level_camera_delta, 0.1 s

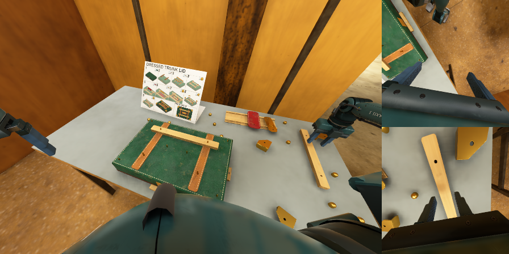R 606 486 382, 1 100 -1, 93 -1 -37, 44. L -375 241 138, 0 100 1, -87 0 -49, 110. Base. Head -10 45. Camera 545, 0 71 71, 100 0 0

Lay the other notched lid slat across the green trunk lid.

R500506501501499500500 L500500500 B500500500 E500500
